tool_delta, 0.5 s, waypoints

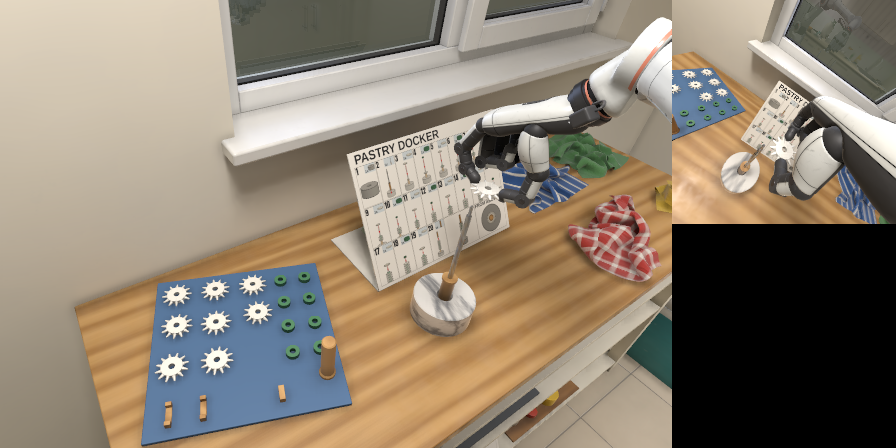R 275 432 600, -8 99 -6, -62 -1 79, 24, tips 23 36 155, 24 97 156, 9 64 89, -15 61 80, -31 60 72. Base. Camera 725, 3 65 76, 100 -4 0

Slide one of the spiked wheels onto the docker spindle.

R533500508500497500485t501506498i501494498m500500500r500500500l501500500 B500500500
